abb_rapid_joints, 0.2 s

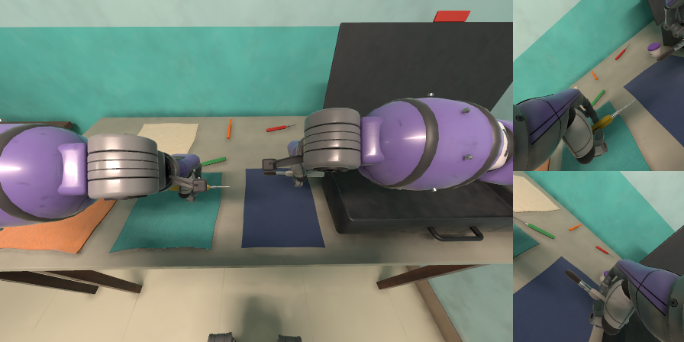R joints 110 43 -87 133 46 -96 84, 455 -100 133, 0 -10 -99, 100 1 0, 4, tips 19 33 106, 19 59 107, 6 45 64, -10 42 58. L joints 108 58 -87 143 44 -89 85, 420 149 124, 0 3 -100, -100 -1 0, 4, tips 18 -33 107, 19 -59 108, 6 -45 64, -10 -43 57. Torso joints 395. Base. Head 0 49. Camera 176 0 472, 66 0 -75, 0 -100 0
T_ROB_R: MoveAbsJ [110.3,42.8,-86.8,132.6,46.1,-95.9,84.4], vmax, fine, tool0;
T_ROB_R: g_MoveTo 4.2;
T_ROB_R: Set_thumb [18.5,32.7,106.4];
T_ROB_R: Set_index [18.5,59.3,107.1];
T_ROB_R: Set_middle [6.4,44.6,64.0];
T_ROB_R: Set_ring [-9.9,42.0,57.9];
T_ROB_L: MoveAbsJ [107.7,57.9,-87.4,142.8,43.8,-89.0,84.6], vmax, fine, tool0;
T_ROB_L: g_MoveTo 4.2;
T_ROB_L: Set_thumb [17.9,-32.7,106.5];
T_ROB_L: Set_index [18.7,-59.3,107.5];
T_ROB_L: Set_middle [6.4,-44.5,64.1];
T_ROB_L: Set_ring [-9.8,-42.9,56.7];
Set_torso [395.1];
Set_base [0.0,0.0,0.0];
Set_head [0.1,48.8];

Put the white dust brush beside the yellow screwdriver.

T_ROB_R: MoveAbsJ [110.4,42.6,-86.9,132.4,46.2,-96.0,84.3], vmax, fine, tool0;
T_ROB_R: g_MoveTo 0.0;
T_ROB_R: Set_thumb [18.6,35.0,105.2];
T_ROB_R: Set_index [18.4,56.0,105.9];
T_ROB_R: Set_middle [6.4,44.6,63.9];
T_ROB_R: Set_ring [-9.9,41.2,58.5];
T_ROB_L: MoveAbsJ [107.7,58.1,-87.4,142.7,43.8,-88.8,84.4], vmax, fine, tool0;
T_ROB_L: g_MoveTo 0.0;
T_ROB_L: Set_thumb [18.1,-35.4,105.1];
T_ROB_L: Set_index [19.3,-55.6,106.0];
T_ROB_L: Set_middle [6.5,-44.6,64.1];
Set_base [-6.5,-13.3,0.0];
